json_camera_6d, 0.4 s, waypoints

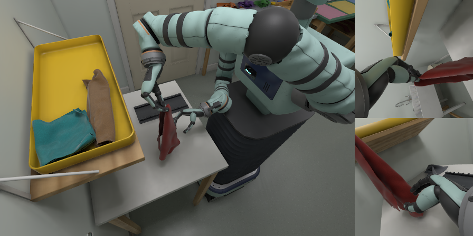R 12 43 700, -45 85 -28, -89 -38 26, 30, tips 13 18 104, 18 61 105, 4 61 105. L -36 -29 496, 53 73 42, 52 -68 52, 0, tips 14 -40 105, 23 -41 105, 5 -41 106. Base. Camera 709, 3 -59 -80
{"right": {"position": [0.012, 0.043, 0.700], "rotation": [-0.114, -0.360, -0.926, -0.888, -0.381, 0.257], "gripper": 0.030, "thumb": [0.013, 0.018, 0.104], "index": [0.018, 0.061, 0.105], "middle": [0.004, 0.061, 0.105]}, "left": {"position": [-0.036, -0.029, 0.496], "rotation": [-0.667, 0.056, 0.743, 0.521, -0.678, 0.519], "gripper": 0.000, "thumb": [0.014, -0.040, 0.105], "index": [0.023, -0.041, 0.105], "middle": [0.005, -0.041, 0.106]}, "base": [0.000, 0.000, 0.000]}

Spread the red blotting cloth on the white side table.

{"right": {"position": [0.019, 0.064, 0.682], "rotation": [-0.105, -0.392, -0.914, -0.864, -0.420, 0.279], "gripper": 0.032, "thumb": [0.013, 0.017, 0.104], "index": [0.018, 0.062, 0.105], "middle": [0.003, 0.062, 0.105]}, "left": {"position": [-0.036, -0.030, 0.496], "rotation": [-0.668, 0.056, 0.742, 0.520, -0.678, 0.520], "gripper": 0.000, "thumb": [0.015, -0.061, 0.095], "index": [0.016, -0.030, 0.100], "middle": [0.004, -0.034, 0.102]}, "base": [0.000, 0.000, 0.000]}
